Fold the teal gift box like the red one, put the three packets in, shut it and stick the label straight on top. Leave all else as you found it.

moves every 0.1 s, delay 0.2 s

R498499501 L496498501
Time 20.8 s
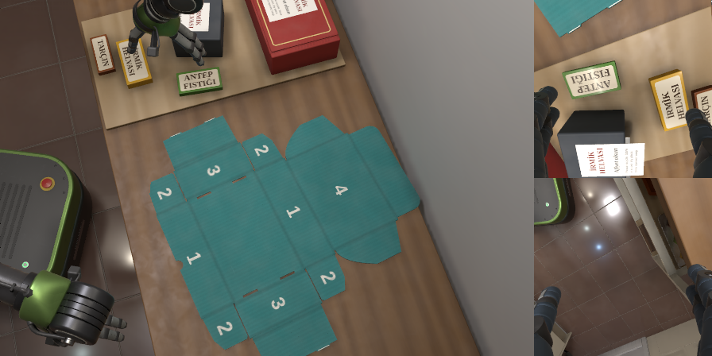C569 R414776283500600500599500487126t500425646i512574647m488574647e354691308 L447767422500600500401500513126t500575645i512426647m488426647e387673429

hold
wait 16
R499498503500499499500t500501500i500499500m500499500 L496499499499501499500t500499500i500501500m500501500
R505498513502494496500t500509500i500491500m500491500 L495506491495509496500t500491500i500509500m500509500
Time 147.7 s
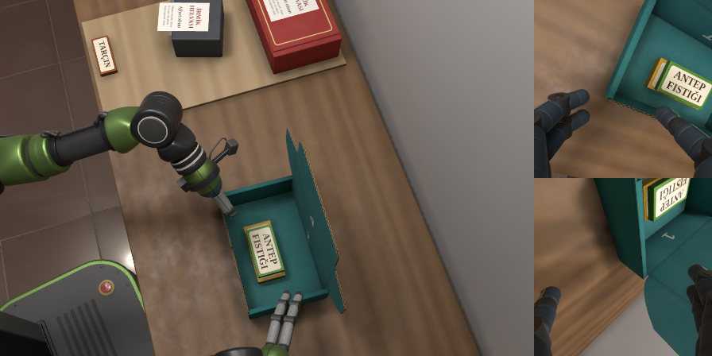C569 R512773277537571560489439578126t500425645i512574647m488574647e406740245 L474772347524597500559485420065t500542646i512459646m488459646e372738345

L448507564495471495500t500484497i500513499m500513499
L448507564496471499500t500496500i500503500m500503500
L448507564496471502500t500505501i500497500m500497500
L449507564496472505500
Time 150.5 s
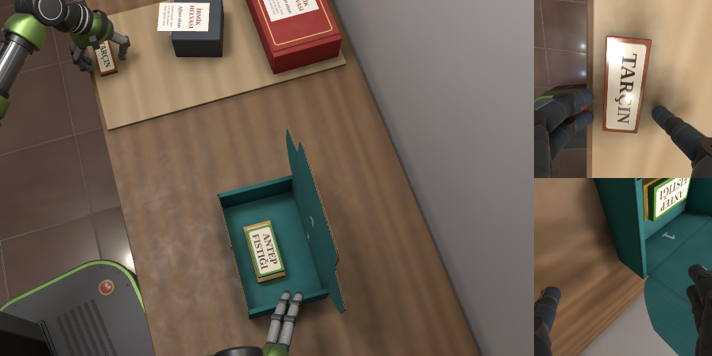C569 R512774278537571560489439578126t500425645i512574647m488574647e406740245 L407793434499600500595501530059t500539646i512462646m488462646e355740350

hold
hold
hold
L500500499
hold
Lt500501500
L500500499
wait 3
Lt500495500i500505500m500505500
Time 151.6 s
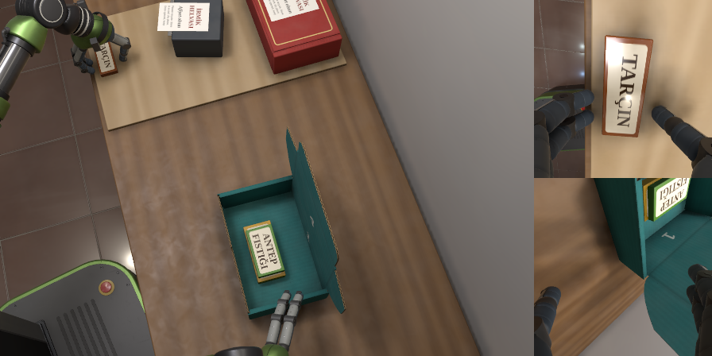C569 R512774278537571560489439578126t500425645i512574647m488574647e406740245 L407795434500600500595500530059t500539645i512462646m488462646e355740350

hold
Li500505500m500505500
Lt500495500i500505500m500505500
Lt500495500i500505500m500505500
Lt500495500i500505500m500505500
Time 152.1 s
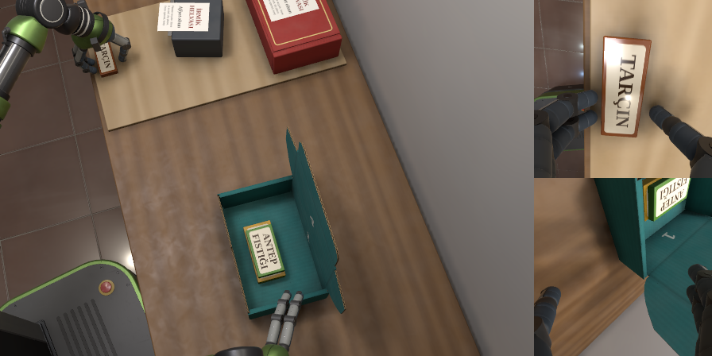C569 R512774277537571560490439578126t500425645i512574647m488574647e406740245 L408795434500600500595500530053t500536646i512467646m488467646e355740350

Lt500495500i500505500m500505500
Lt500495500i500505500m500505500
Lt500495500i500505500m500505500
Lt500494500i500505500m500505500
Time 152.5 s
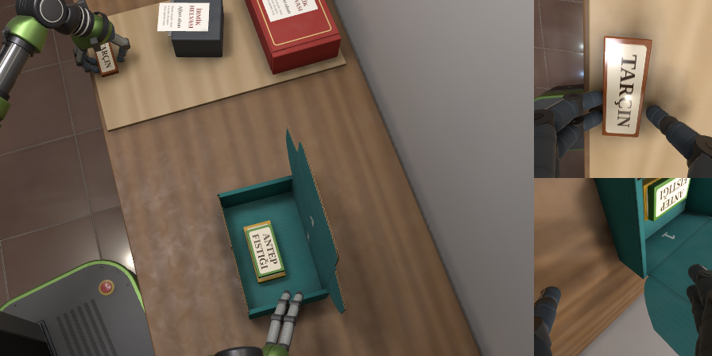C569 R512774277537571560489439578126t500425645i512574647m488574647e406740245 L408795434500600500595500530043t500532646i512472646m488472646e355740350

Lt500499500i500505500m500505500
Lt500497499i500501500m500501500
Lt500494498i500503499m500503499
Lt500490497i500505498m500505498
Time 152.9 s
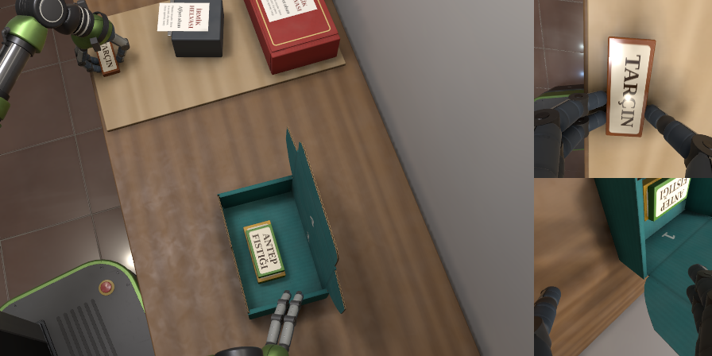C569 R512774277537571560489439578126t500425645i512574647m488574647e406740245 L408795434500600501595500530037t500530646i512476647m488476647e355740350

L501495498t500490497i500506498
L504484494500502500500i500507498m500506498
L513476483499506499500t500492498
L528477465499514499500m500507498
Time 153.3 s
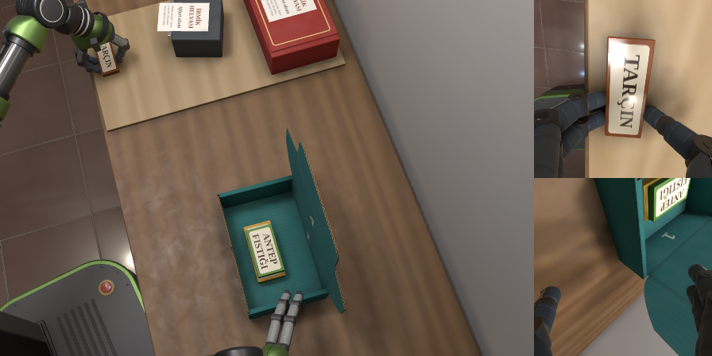C569 R512774278537571560489439578126t500425645i512574647m488574647e406740245 L408794434499600500595501530036t500528645i512476646m488476646e355740350

L540481449498520499500
L547485440499524499500
L549486438499525499500
L550486437499525498500
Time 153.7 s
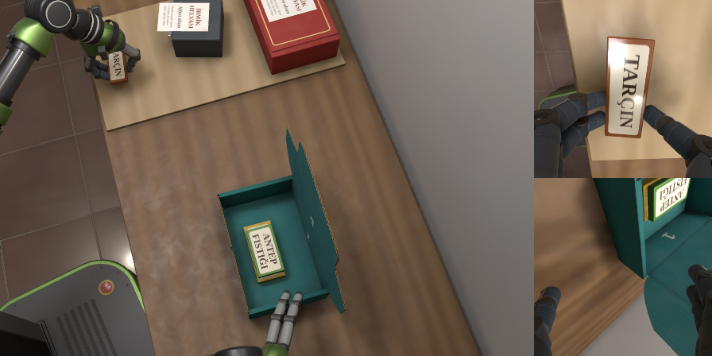C569 R512773278537571560489439578126t500425645i512574647m488574647e406740245 L416787424500600499599500517035t500528645i512476646m488476646e355740347

L550485437499524498500
L550485437499524499500
L550484438499525499500
L550485437499525499500
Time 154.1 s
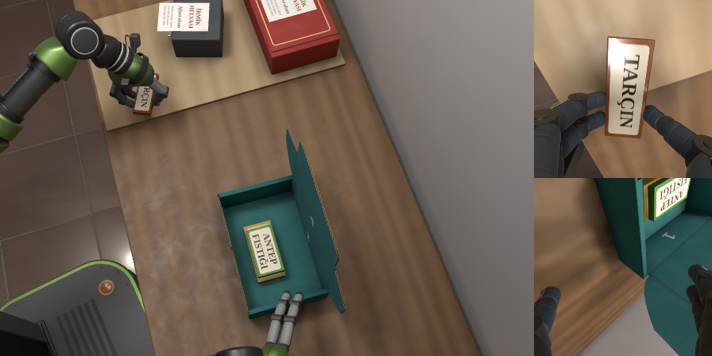C569 R512774277537571560490439578126t500425645i512574647m488574647e406740245 L435782400501600499599499483035t500528645i512476646m488476646e355740345

L550486437499525498500
L550488437499525498500
L550488437500525497500
L550489436500525497500
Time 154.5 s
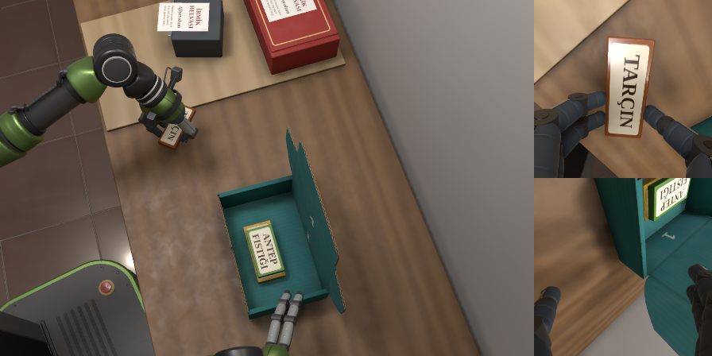C569 R512774277537571560490439578126t500425645i512574647m488574647e406740245 L453777378501600499589499455035t500528645i512476646m488476646e360740347

L549489436501525497500
L550490436501526497500
L550493436502527498500
L551498436502528500500
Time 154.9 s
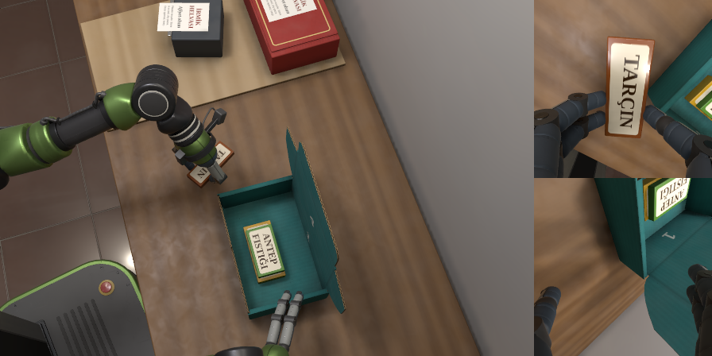C569 R512774277537571560490439578126t500425645i512574647m488574647e406740245 L470773356503600499572497430035t500528645i512476646m488476646e372738348

L549505436501528502500
L546512436500529503500
L537521445500525503500
L524531462499517501500
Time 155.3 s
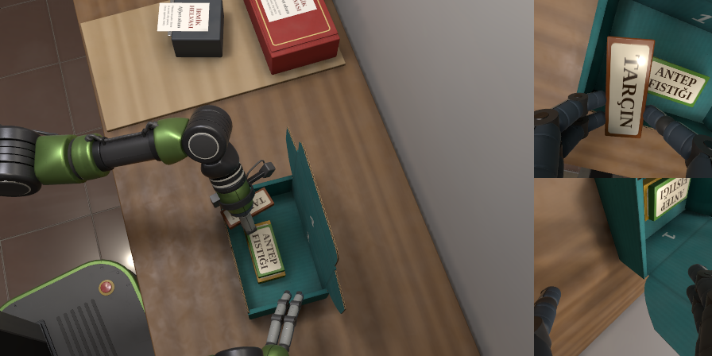C569 R513774277537571560490439578126t500425645i512574647m488574647e406740245 L488774333502600501544500410035t500528645i512476646m488476646e391732345

L511534481499508500500
L502528494
L499518500
L498510501
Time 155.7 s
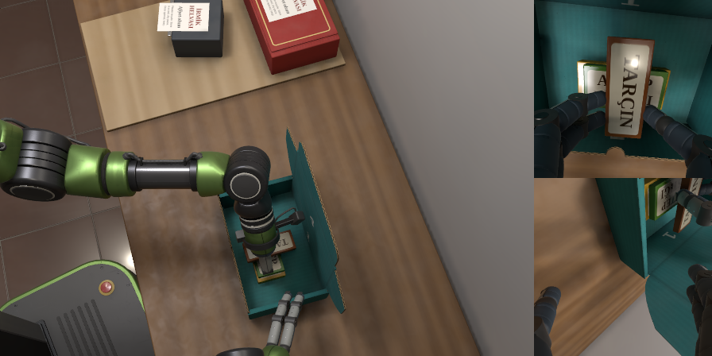C569 R513774277537571560490439578126t500425645i512574647m488574647e406740245 L496784320499600501526501403035t500528645i512476646m488476646e405724340

L499506501
hold
hold
hold
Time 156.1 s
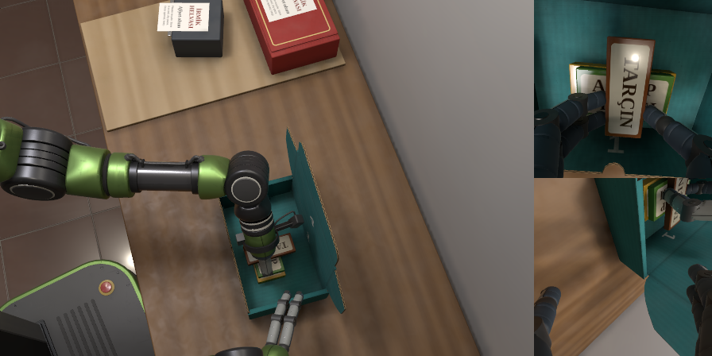C569 R512774277537571560490439578126t500425645i512574647m488574647e406740245 L496788320500600500526500403035t500528645i512476646m488476646e406723340

Rt500504500i500497500m500496500 Lt500494499i500506498m500506498
Rt500512500i500488500m500488500 Lt500498500i500502500m500502500
Rt500512500 Lt500501500i500499500m500499500
Rt500511500i500490499m500491499 Lt500502500i500498500m500498500
Rt500511500i500490499m500491499 Lt500503500i500496500m500496500
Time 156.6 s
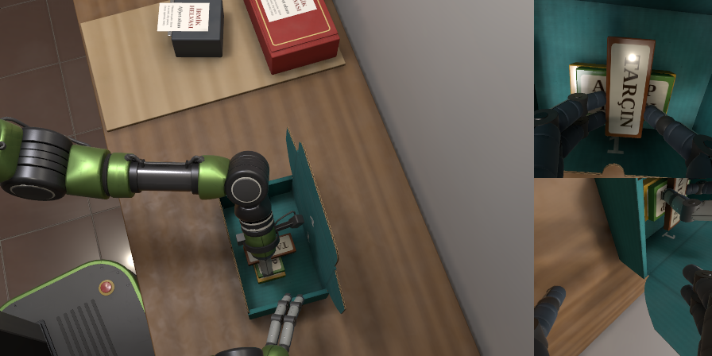C569 R512774277537571560490439578122t500430646i512569647m488569648e406740245 L496788320500600500526500403036t500529645i512476646m488476646e406723340

Rt500511500i500489500m500490500 L498500501t500504500i500495500m500495500
Rt500511500i500488500m500489500 Lt500507500i500490500m500489500
Rt500511500i500488500m500489500 Lt500508500i500489500m500489500
Rt500511500i500488500m500489500 Li500490500m500490500
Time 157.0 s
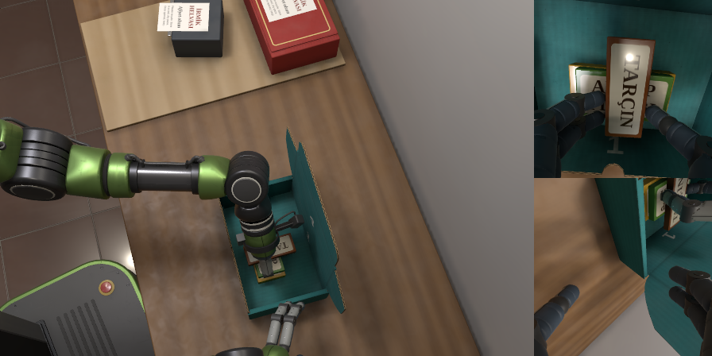C569 R513774277537571560490439578093t500445646i512555647m488556647e406740245 L496788320500600500526500403042t500532645i512473646m488474646e406723340

Rt500511500i500488500m500489500 Lt500502501i500493501m500493501
Rt500512500i500488500m500488500 Lt500498501i500497501m500497501
Rt500512500i500488500m500488500 Lt500495500i500503500m500503500
Rt500512500i500488500m500488500 Lt500488498i500510499m500510499
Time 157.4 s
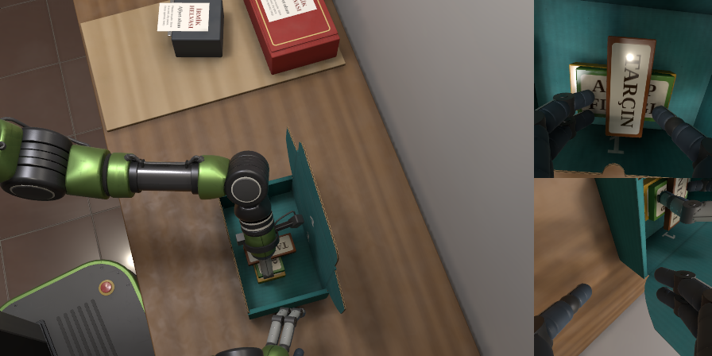C569 R513774277537571560490439578062t500460646i512538647m488541647e406740245 L496788320500600500526500403060t500539645i512462646m488463646e405724340

Rt500506500i500493500m500488500 Lt500482496i500516498m500516498
Rt500506500i500495500m500494500
Ri500496500m500495500 Lt500508502i500494501m500494501
Rt500506498i500496499m500497499 Lt500512502i500490501m500491501
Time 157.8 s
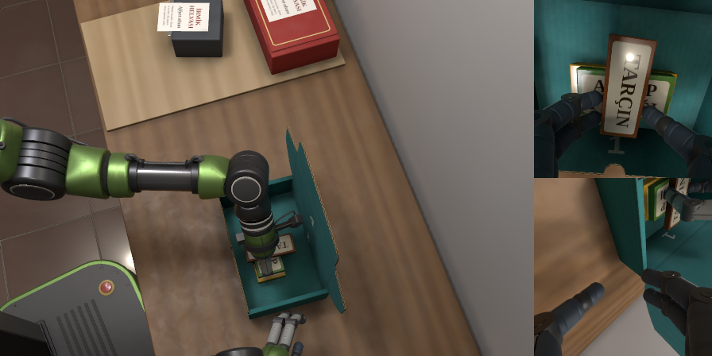C569 R513774277537571560490439578038t500472646i512527647m488527647e406740245 L496788320500600500526500403037t500526643i512472645m488472645e405724340

Rt500502500i500498500m500498500 Lt500513502i500489501m500490501
Rm500499500 Lt500507501i500492501m500493501
Lm500495501
L499499501
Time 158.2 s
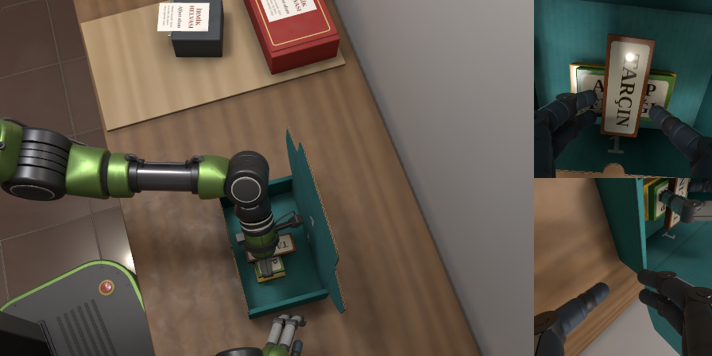C569 R512774277537571560490439578030t500477645i512523646m488524647e406740245 L496788320500600500526500403056t500537645i512464646m488465646e405724340

L499485501500501500500i500499500m500498500
R499498500500501500500 L499467502501502499500t500499500m500499500
R498488500503509500500 L498444508505510492500t500498500i500503500m500502500
R498475499507520501500 L497429515510519484500t500497500m500503500
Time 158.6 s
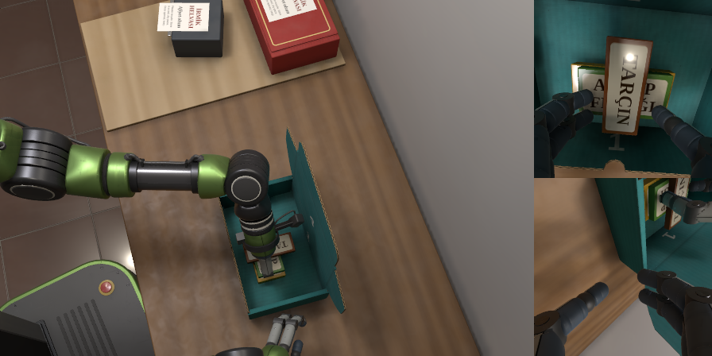C569 R513774277537571560490439578030t500476646i512523647m488523647e406740245 L496786320500600500526500403060t500539646i512461647m488462647e405724340

R499462499512534502500 L496420520512524478500i500503500m500503500
R501455498515544504500 L497418523512525476500
R507457496520547508500 L501419525511524475500
R514463493525546513500 L505420527509523475500
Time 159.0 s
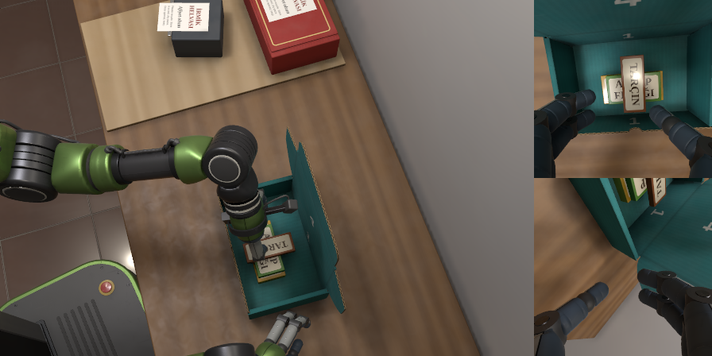C569 R513765277551566555511432572030t500476646i512523647m488523647e405740245 L496761325520598509505508400055t500536646i512464647m488464647e401726341

R524480491532537520500 L512424532508524474500
R530497489537528524500 L518431537506526473500
R530513493535518523500 L520453539505527476500
R526520498527512520500 L519476538503527480500
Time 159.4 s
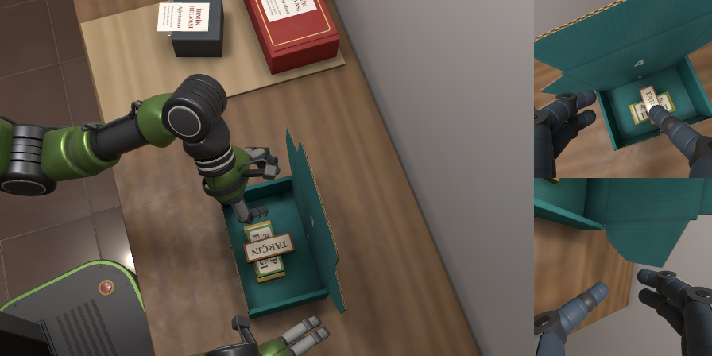C569 R518754275566562543549421538030t500476646i512523647m488523647e411740246 L499737334548587509484519403055t500536646i512464647m488464647e400727344

R520525504521508518500 L517493536502526484500
R518526507517507516500 L515502536501526485500
R517527510515507514500 L512524538500530484500
R515527513512506512500 L508548542499535483500
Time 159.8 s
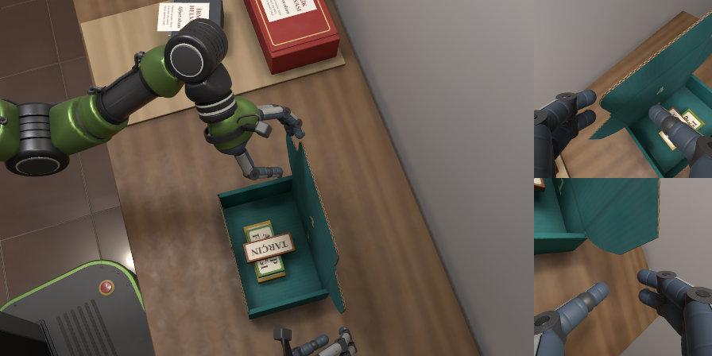C569 R528761274558561555574433496030t500476646i512523647m488523647e424738244 L508725348570570490457531415055t500536646i512464647m488464647e403725352

R510519511507504508500 L501565545500532487500
R504510507 L494570546503524492500
L489570544508513497500
L487569540512505500500
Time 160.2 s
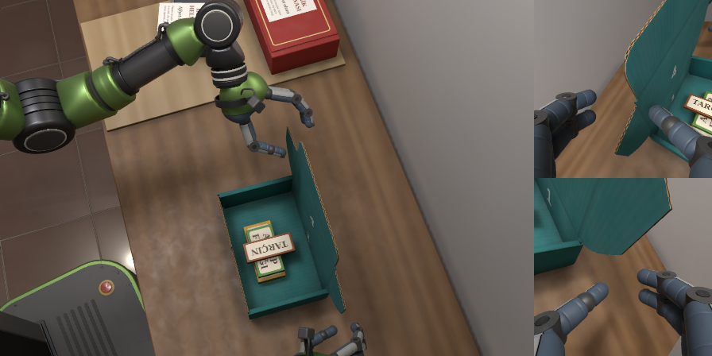C569 R533770278554561559581445483030t500476646i512523647m488523647e431736244 L511741362572558462435540436055t500536646i512464647m488464647e403722362

L489561528514496499500
L493550516515490496500
L496532506511490496500
hold
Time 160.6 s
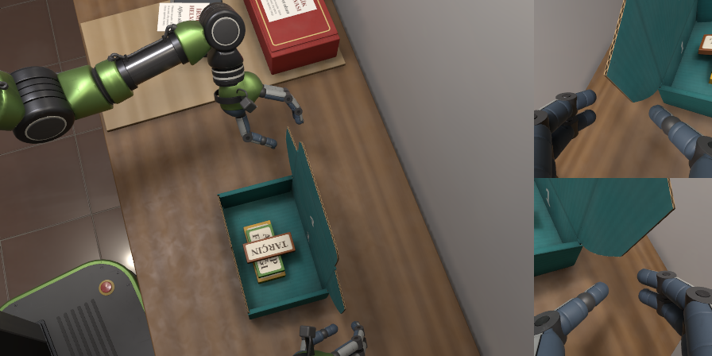C569 R533770278553561559582445483030t500476646i512523647m488523647e432736244 L507765375572561466433549445055t500536646i512464647m488464647e402722367

L499503501
hold
hold
hold
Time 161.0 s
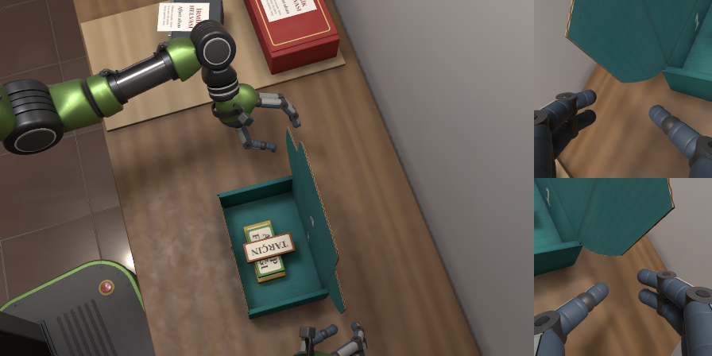C569 R533770278553561559582445483030t500476646i512523647m488523647e432736244 L507771376576561476438555444055t500536646i512465647m488464647e397726363

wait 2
R498498500 L498499499
hold
L498499500
hold
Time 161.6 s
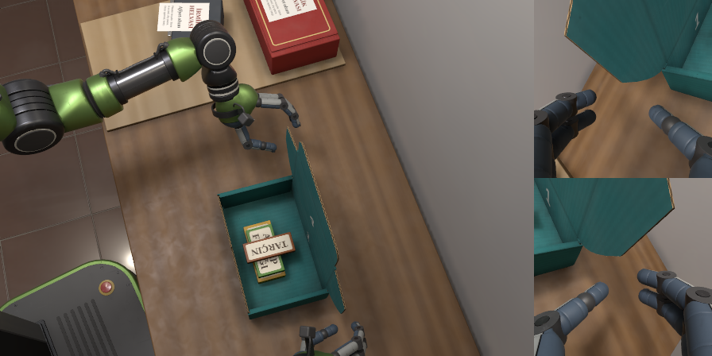C569 R533770278554561559582445483030t500476646i512523647m488523647e432736244 L507771376576561476438555444055t500536646i512465647m488464647e397726363

hold
R499497500 L499497500
R499492500e501493500 L499492500e502492501
R499483500e501484500 L499484500e502483501
R499475500e501476500 L499475500e501476501
R499468500e501474500 L499468500e501473501
